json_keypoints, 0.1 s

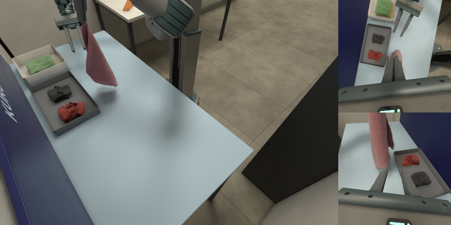R 574 107 213, 7 79 -61, 99 -12 -5, 43. L 515 264 417, 18 -29 -94, -84 -54 0, 2. Base. Camera 546 1077 765, -28 -55 -79, -89 45 0
{"right": {"points": [565.8, 12.9, 286.4, 542.6, 111.1, 214.1, 605.2, 103.4, 211.1]}, "left": {"points": [493.0, 299.2, 530.0, 505.6, 258.2, 417.4, 524.4, 270.3, 417.4]}, "base": [0.0, 0.0, 0.000]}

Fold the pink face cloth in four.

{"right": {"points": [583.3, 30.3, 282.5, 553.1, 129.3, 214.8, 613.2, 128.3, 213.3]}, "left": {"points": [497.1, 301.2, 530.1, 503.5, 259.5, 417.2, 523.9, 268.4, 417.3]}}
